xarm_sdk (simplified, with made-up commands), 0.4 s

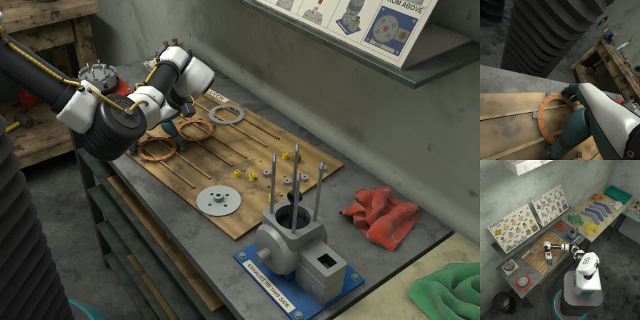R 304 -394 20, 0 3 -100, -28 96 3, 96, tips 15 -19 119, 21 109 122, 4 112 122, -13 109 120, -27 104 102. Base. Camera -629 -804 759, 77 16 -61, 20 -98 0
arm.set_servo_cartesian([304.3, -393.8, 20.3, 178.4, 0.3, -163.8])
arm.set_gripper_position(850)
arm.move_thumb(14.9, -18.5, 119.5)
arm.move_index(21.1, 109.1, 122.1)
arm.move_middle(4.1, 112.1, 122.1)
arm.move_ring(-12.7, 108.6, 120.3)
arm.move_little(-27.4, 104.0, 102.3)
base.move(0.0, 0.0, 0.0)

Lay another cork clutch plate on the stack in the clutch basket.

arm.set_servo_cartesian([304.0, -393.8, 19.9, 178.3, 0.3, -163.8])
arm.set_gripper_position(823)
arm.move_thumb(15.0, -1.0, 124.1)
arm.move_index(21.1, 99.4, 125.3)
arm.move_middle(4.0, 104.6, 124.3)
arm.move_ring(-12.7, 103.3, 121.7)
arm.move_little(-28.0, 102.6, 103.4)
base.move(0.0, 0.1, 0.0)
